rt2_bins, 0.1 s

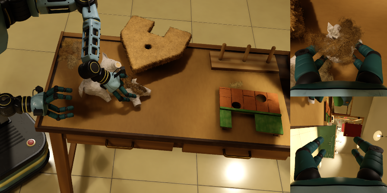R 548 143 194, 59 81 0, -9 7 99, 71, tips 19 -43 131, 19 44 131, -19 44 131, -19 -43 131. L 544 441 45, 40 63 -67, 83 -56 -2, 63, tips 19 39 131, 19 -40 131, -19 -34 131, -19 34 131. Camera 1375 -338 1342, -45 47 -76, 67 74 7

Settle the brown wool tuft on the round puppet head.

0 128 128 128 128 128 128 95 128 128 128 128 128 128 128 128 128 128 128 128 128 128 127 128 128 128 145 128 128 128 128 128 128 128 128 128 128 128 128
